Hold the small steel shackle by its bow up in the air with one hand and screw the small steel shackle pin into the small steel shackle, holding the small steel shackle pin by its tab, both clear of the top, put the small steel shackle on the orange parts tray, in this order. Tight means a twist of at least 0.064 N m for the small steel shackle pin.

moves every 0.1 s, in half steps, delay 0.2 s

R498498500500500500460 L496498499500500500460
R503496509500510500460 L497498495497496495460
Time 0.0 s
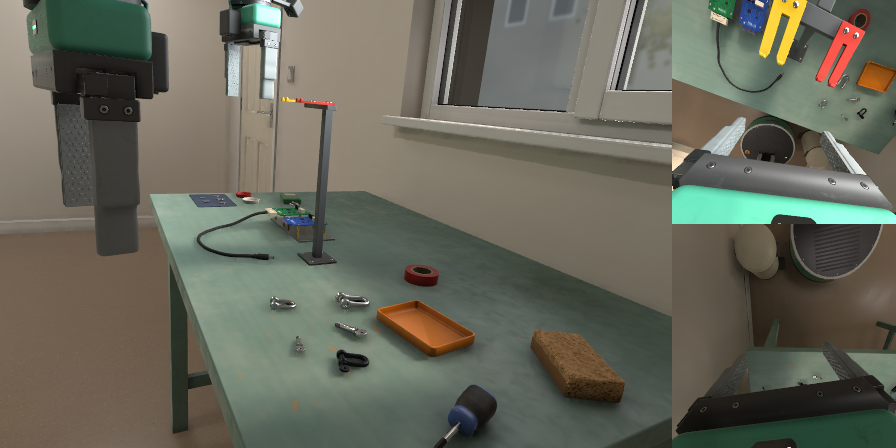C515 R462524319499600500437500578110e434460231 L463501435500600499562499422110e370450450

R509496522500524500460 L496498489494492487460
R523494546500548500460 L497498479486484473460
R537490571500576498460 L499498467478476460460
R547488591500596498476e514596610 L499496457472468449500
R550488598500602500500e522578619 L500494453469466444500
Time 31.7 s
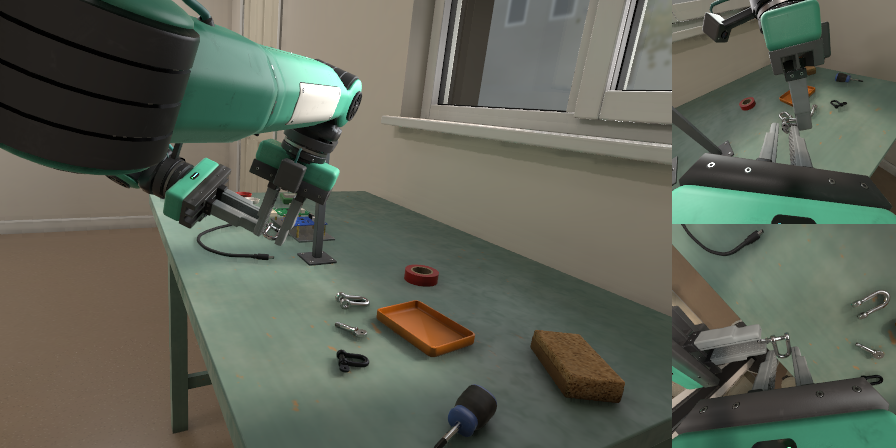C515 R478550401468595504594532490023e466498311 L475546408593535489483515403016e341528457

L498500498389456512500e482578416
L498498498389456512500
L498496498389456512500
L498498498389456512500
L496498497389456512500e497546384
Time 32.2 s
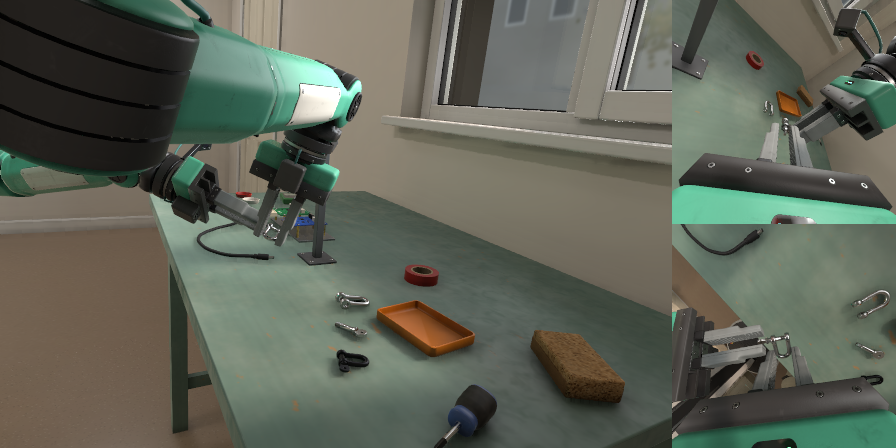C515 R478550401468595503594532490023e466498311 L475545408593535489522424439016e335548434

L496498497389456512500
L498496500389456512500e509522388
L498498500389456512500e509510437
L498498500389456512500e506502475
L498498502389456512500e503498496
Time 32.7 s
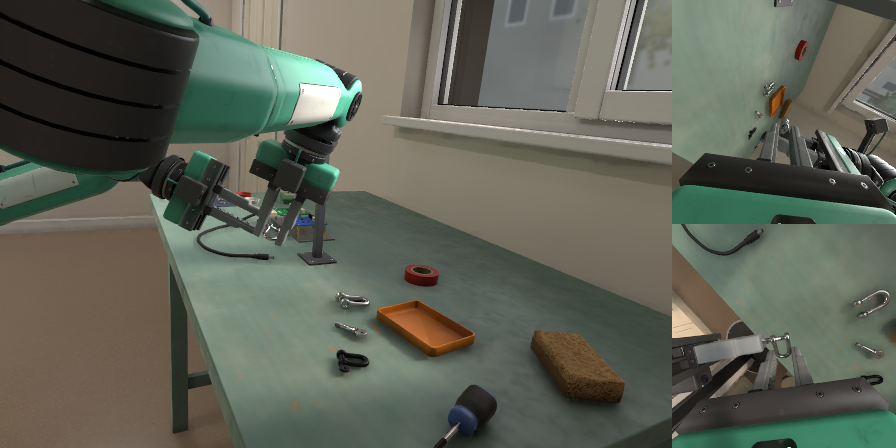C515 R478550401468595503594532490023e466498311 L475545408593535489536418543016e336556407

L498498500386456513500e504498503
L496496499394460513484e504498501
L498496500432474507500e505498497
hold
hold
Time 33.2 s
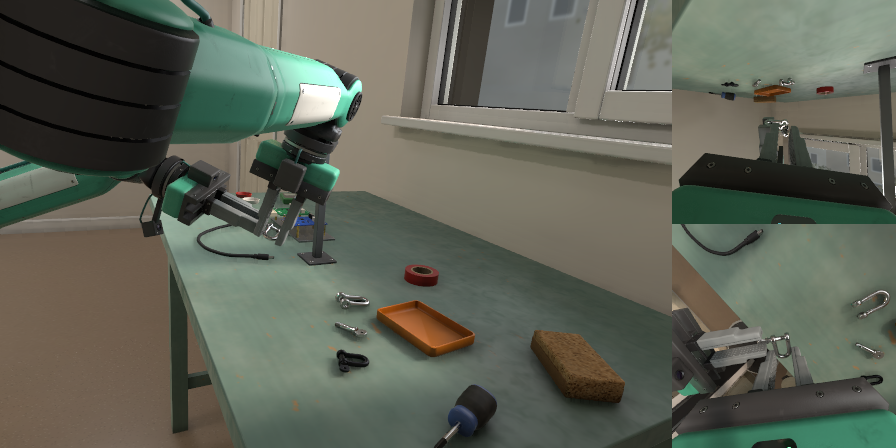C515 R478550401468595503594532490023e466498311 L475545408593535489513497599006e336556406

L496498499500500500500
R496498499500500500500
hold
L498496500
R498496502
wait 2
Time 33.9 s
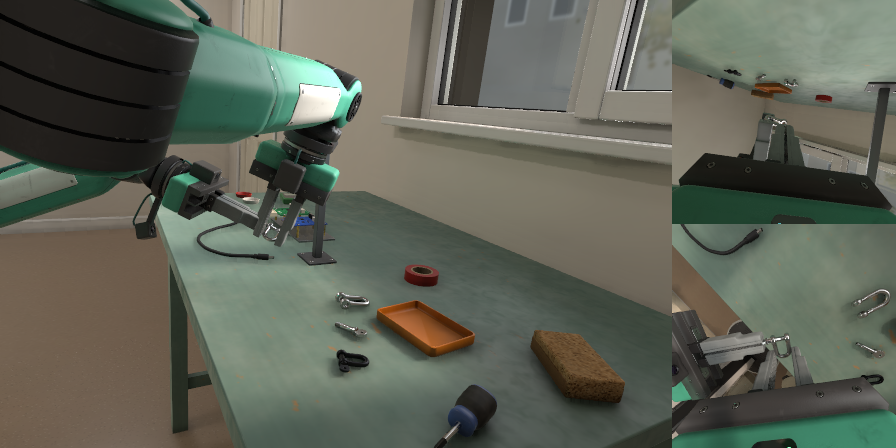C515 R478550401468595503594532490023e466498311 L475545408593535489511501599002e336556405

L498498500546518494500e500496526
L498498500591534489500
L498498502611542488500
L498498502614544487500e500462632
L496498501614546487500
L496500499611544488500
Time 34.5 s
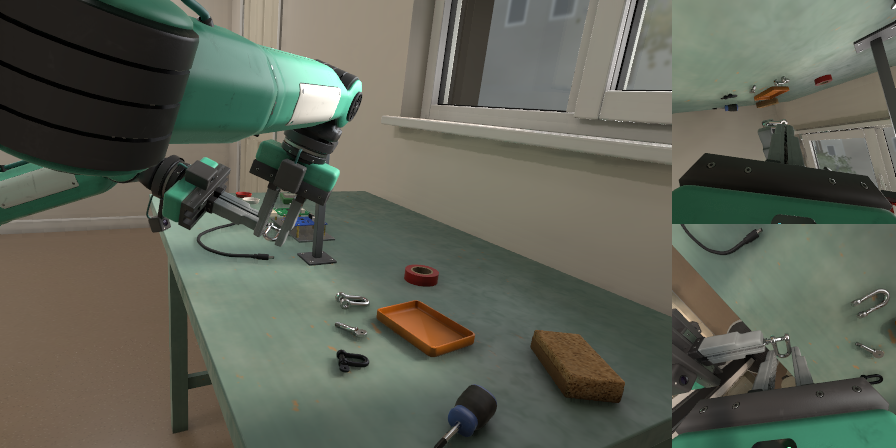C515 R478550401468595503594532490023e466498311 L475545408593535490530442576002e335552425

L496498499611544488500e519430607
L496500499613544489500
L498500502611544488500e527416590
L498500500611542488500
L498498500611542488500e533408566
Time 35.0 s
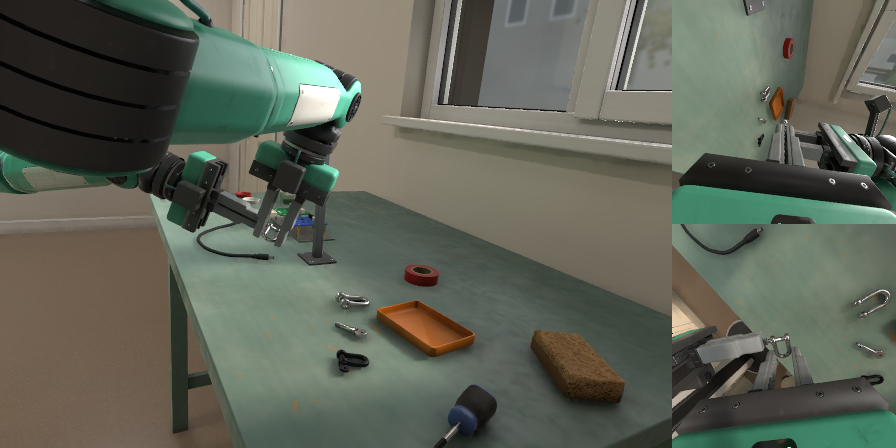C515 R478550401468595503594532490023e466498311 L475545408593534490531408475002e338535451

L496496499613542489500
L498496502613542489500
L498498502611542488500e542400538
L500498502611542488500
L500496502613542489500
